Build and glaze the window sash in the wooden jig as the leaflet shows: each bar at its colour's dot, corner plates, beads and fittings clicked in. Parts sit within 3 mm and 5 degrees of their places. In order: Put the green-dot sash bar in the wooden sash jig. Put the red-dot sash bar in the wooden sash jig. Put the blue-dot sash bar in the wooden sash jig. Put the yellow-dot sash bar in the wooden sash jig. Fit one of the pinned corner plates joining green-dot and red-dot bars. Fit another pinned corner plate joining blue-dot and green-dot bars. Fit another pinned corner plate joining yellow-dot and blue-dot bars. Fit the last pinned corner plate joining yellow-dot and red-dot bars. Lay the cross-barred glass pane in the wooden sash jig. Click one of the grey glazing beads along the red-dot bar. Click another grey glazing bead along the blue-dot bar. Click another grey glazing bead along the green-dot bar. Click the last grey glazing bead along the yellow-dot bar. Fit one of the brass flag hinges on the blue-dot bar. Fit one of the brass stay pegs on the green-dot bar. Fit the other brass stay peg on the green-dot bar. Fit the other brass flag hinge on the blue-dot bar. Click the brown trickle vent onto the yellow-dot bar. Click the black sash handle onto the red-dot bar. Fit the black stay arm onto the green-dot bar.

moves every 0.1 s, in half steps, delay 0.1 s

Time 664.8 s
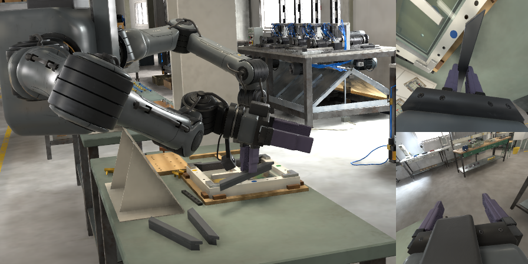C511 R550559525596526487486500401094e463522457 L532616686489599492562501422021e484514726

L526504587499556504500
L525510571499546504500
L515518542498528502500
L505520515500512500500e505516497
L498512502
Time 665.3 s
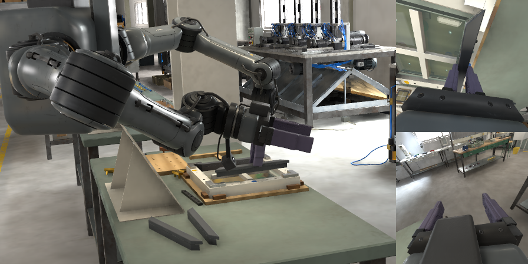C511 R550559525596526486486500401094e463522457 L538618704483598495527500404021e488514724

L498504500
hold
hold
hold
L500506500
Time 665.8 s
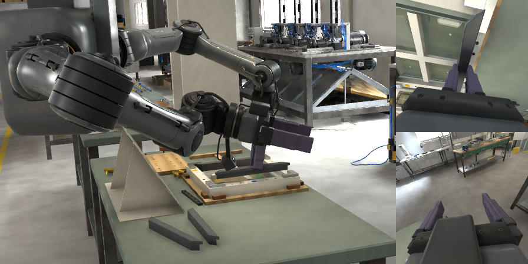C511 R550559525596526486486500401094e462522456 L538620704483599496526500403021e487516724

L500510500
L500510500498500500500
L502510502
L502510502
L500510500
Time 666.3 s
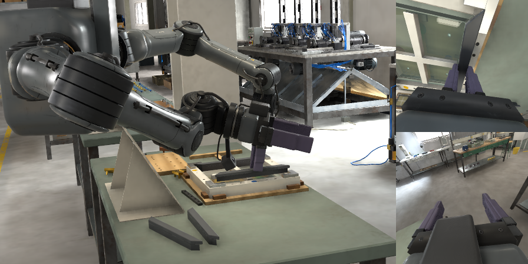C511 R550559525596526486486500401094e462522456 L538623705483598495526500403021e488517724

L500512498
L500512500
L500510500
L498512500
L498516498
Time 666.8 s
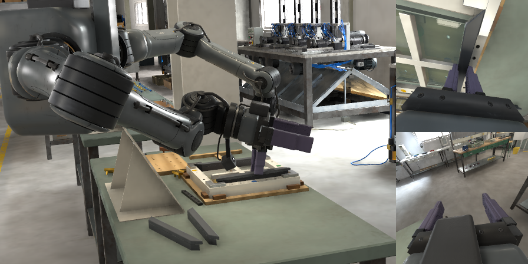C511 R550559525596526486486500401094e462522456 L538625704484599495526500403021e488518724

L498516498e507514494
L496518499
L494522499
L492526500
L490530500
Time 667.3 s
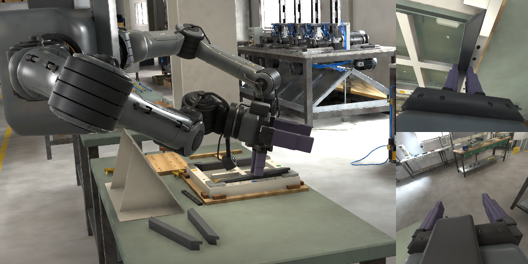C511 R550559526596526486486500401094e462523456 L538626704484599495526499403021e488519724

L497502496500500500500
hold
hold
hold
hold
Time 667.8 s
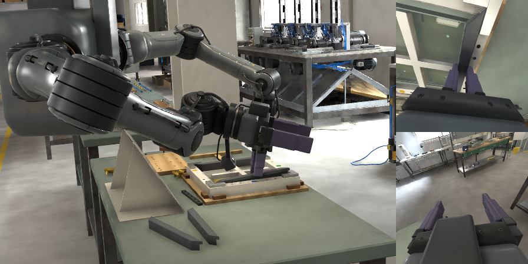C511 R550559526596526486486500401094e462523456 L538626704483598495526499403021e488520724

hold
L498486498
L495472497
L498466498
L502470500
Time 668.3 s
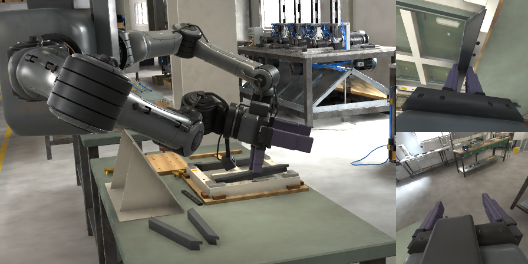C511 R550559525596526486486500401094e462523456 L537622704484599495525499403021e487519725

hold
L500500500
hold
L500502500
hold
